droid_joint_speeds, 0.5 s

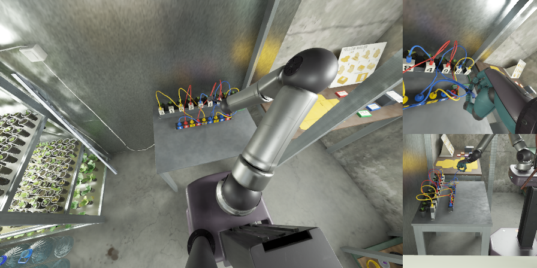R joints 42 41 36 116 53 -38 -47, 561 -153 204, 19 -8 -98, 78 -59 20, 2, tips 18 34 106, 19 56 109, 7 45 62, -10 43 56, -22 42 51. Torso joints 746. Base. Head -12 58. Camera 9 138 857, 52 -11 -85, -21 -98 0

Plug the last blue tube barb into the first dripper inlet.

[-0.25, 0.29, 0.28, -0.12, -0.17, -0.45, 0.80, 1.00, 0.000, 0.000, 0.000, 0.000, 0.000, 0.000, 0.000, 0.000, 0.000, 0.000, 0.000, 0.000, 0.000, 0.000, 0.000, 0.001, 0.000, 0.000, 0.000, 0.00, 0.00]
